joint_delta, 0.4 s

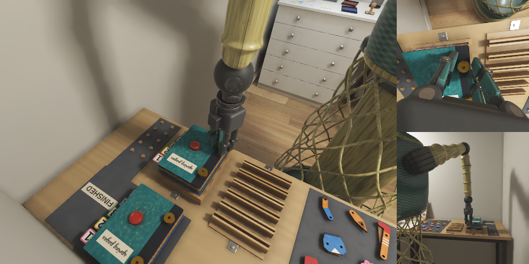R joints 119 -12 4 116 44 -2 137, 588 -118 899, 0 0 -100, -19 98 0, 33. Torso joints 845. Base. Camera 834 220 1375, -31 -62 -72, -91 42 3

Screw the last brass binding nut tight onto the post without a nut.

R514496500508502493500500 B500500500
